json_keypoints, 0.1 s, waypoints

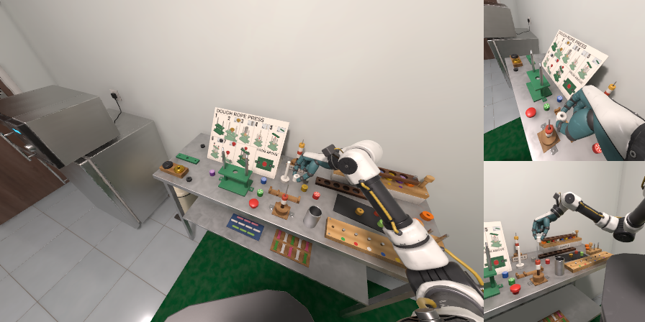R 470 -291 219, -4 45 -89, 100 9 0, 6, tips 15 33 124, 15 63 125, 7 45 63, -10 43 55, -22 42 51. Base. Camera 76 -19 688, 73 -12 -67, -16 -99 0
{"arm": {"points": [475.1, -345.7, 326.2, 457.0, -292.7, 219.2, 483.2, -290.3, 219.2], "thumb": [15.4, 32.6, 124.0], "index": [15.5, 62.9, 124.5], "middle": [6.6, 45.1, 63.1], "ring": [-10.2, 43.1, 55.5], "little": [-22.0, 41.6, 50.5]}, "base": [0.0, 0.0, 0.000]}

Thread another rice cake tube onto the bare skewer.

{"arm": {"points": [475.1, -343.3, 327.6, 460.5, -290.0, 220.6, 480.4, -288.2, 220.6], "thumb": [16.2, 39.0, 121.8], "index": [16.0, 57.2, 122.7], "middle": [6.5, 44.8, 63.3], "ring": [-10.3, 43.4, 55.3], "little": [-21.5, 41.7, 50.4]}, "base": [0.0, 0.3, 0.000]}
